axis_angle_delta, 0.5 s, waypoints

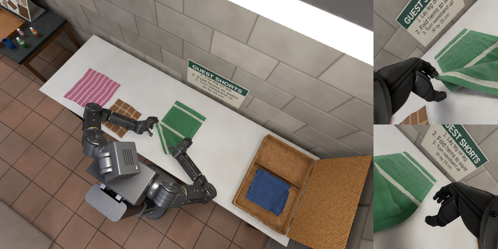R 417 -105 162, 4 0 -100, 100 2 4, 43, tips 12 12 104, 18 67 105, 3 67 105, -10 68 102, -23 70 92. L 418 162 163, 5 0 -100, -100 2 -5, 44, tips 12 -11 105, 17 -68 105, 3 -69 105, -10 -68 102, -24 -69 92. Base. Camera 94 -281 1583, 30 16 -94, 54 -84 3

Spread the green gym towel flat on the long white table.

right position: 6.9 0.4 1.0; rotation: 0.02 0.85 -0.53 2.7; thumb: 0.0 0.0 0.0; index: 0.0 0.0 0.0; middle: 0.0 0.0 0.0; ring: 0.0 0.0 0.0; little: 0.0 0.0 0.0
left position: 6.9 -0.1 1.0; rotation: -0.10 0.86 0.49 2.4; thumb: 0.0 0.0 0.0; index: 0.0 0.0 0.0; middle: 0.0 0.2 0.0; ring: 0.0 0.0 0.0; little: 0.0 0.0 0.0
